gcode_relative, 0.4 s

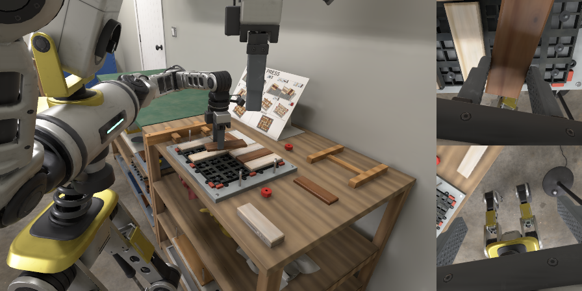R 394 -86 1258, 0 0 -100, 0 -100 0, 110. L 305 307 964, 0 0 -100, 38 -92 0, 45. Base. Camera 378 -479 1364, -8 88 -46, 99 10 2

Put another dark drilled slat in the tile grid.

T1 G91 G1 X0.3 Y0.6 Z-0.1
T2 G91 G1 X-0.4 Y0.3 Z-0.2 A0.0 B0.0 C0.0 S36.1
M100 (base) 0.0 -0.1 4.3
